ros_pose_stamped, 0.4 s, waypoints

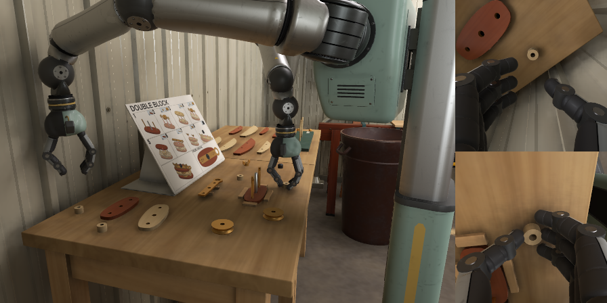R 253 -17 22, -4 -1 -100, -97 -25 5, 17, tips 0 -16 144, 23 13 146, 0 18 147, -23 13 146. L 644 432 124, -2 -4 -100, 50 87 -4, 31, tips 0 25 145, 23 -24 146, 0 -24 146, -23 -24 146. Base. Camera -109 886 361, 52 -82 -24, -84 -54 0
right_pose: {position: {x: 0.2526, y: -0.0172, z: 0.0216}, orientation: {x: 0.790, y: -0.612, z: -0.015, w: 0.017}}
right_gripper: {position: 0.0166}
right_thumb: {thumb_x: 0.0000, thumb_y: -0.0163, thumb_z: 0.1444}
right_index: {index_x: 0.0230, index_y: 0.0130, index_z: 0.1459}
right_middle: {middle_x: 0.0000, middle_y: 0.0179, middle_z: 0.1468}
right_ring: {ring_x: -0.0230, ring_y: 0.0130, ring_z: 0.1459}
left_pose: {position: {x: 0.6438, y: 0.4319, z: 0.1242}, orientation: {x: -0.257, y: -0.966, z: 0.021, w: 0.003}}
left_gripper: {position: 0.0310}
left_thumb: {thumb_x: 0.0000, thumb_y: 0.0249, thumb_z: 0.1445}
left_index: {index_x: 0.0230, index_y: -0.0238, index_z: 0.1464}
left_middle: {middle_x: 0.0000, middle_y: -0.0238, middle_z: 0.1464}
left_ring: {ring_x: -0.0230, ring_y: -0.0238, ring_z: 0.1464}
base: {forward: 0.0000, left: 0.0000, turn_left: 0.000}

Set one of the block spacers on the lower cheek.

right_pose: {position: {x: 0.2577, y: 0.0077, z: 0.0746}, orientation: {x: 0.790, y: -0.612, z: -0.015, w: 0.017}}
right_gripper: {position: 0.0016}
right_thumb: {thumb_x: 0.0000, thumb_y: -0.0122, thumb_z: 0.1429}
right_index: {index_x: 0.0230, index_y: 0.0128, index_z: 0.1460}
right_middle: {middle_x: 0.0000, middle_y: 0.0128, middle_z: 0.1450}
right_ring: {ring_x: -0.0230, ring_y: 0.0128, ring_z: 0.1460}
left_pose: {position: {x: 0.6437, y: 0.4320, z: 0.1243}, orientation: {x: -0.257, y: -0.966, z: 0.020, w: 0.003}}
left_gripper: {position: 0.0313}
left_thumb: {thumb_x: 0.0000, thumb_y: 0.0252, thumb_z: 0.1448}
left_index: {index_x: 0.0230, index_y: -0.0241, index_z: 0.1465}
left_middle: {middle_x: 0.0000, middle_y: -0.0241, middle_z: 0.1465}
left_ring: {ring_x: -0.0230, ring_y: -0.0241, ring_z: 0.1464}
base: {forward: -0.0002, left: 0.0000, turn_left: 0.000}
